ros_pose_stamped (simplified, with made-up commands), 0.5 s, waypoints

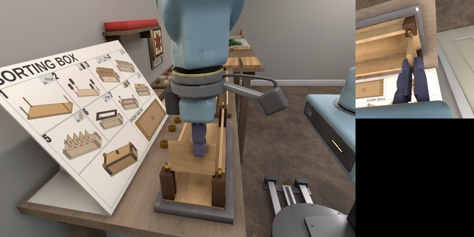R 477 329 121, 0 0 -100, 1 100 0, 5. Base. Camera 443 574 297, 23 -86 -46, -97 -22 -7
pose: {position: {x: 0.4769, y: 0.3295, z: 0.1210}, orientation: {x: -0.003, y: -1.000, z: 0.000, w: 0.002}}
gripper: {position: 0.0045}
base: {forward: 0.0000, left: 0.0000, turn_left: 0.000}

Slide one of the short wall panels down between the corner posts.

pose: {position: {x: 0.4769, y: 0.3295, z: 0.1093}, orientation: {x: -0.003, y: -1.000, z: 0.000, w: 0.002}}
gripper: {position: 0.0000}
